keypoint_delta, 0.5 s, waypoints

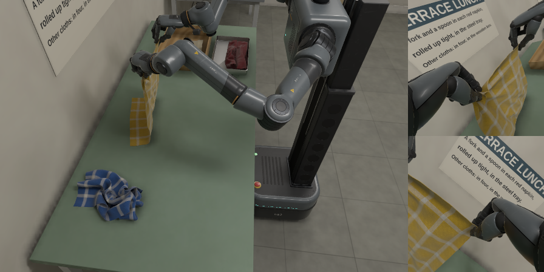R -190 652 1149, -53 85 1, -85 -53 0, 0, tips 16 38 124, 24 49 124, 6 48 125, -14 43 56. L -211 649 914, -22 92 33, 74 38 -55, 0, tips 16 -37 124, 24 -52 125, 6 -51 126, -14 -43 56. Base. Camera 963, 1 73 68, 100 -1 0

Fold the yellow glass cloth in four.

R555552493503502505495497505t503523491i499489495m500490494r500499501 L548550497514503496514505497t503480493i499509496m500511494r500500500 B500500500
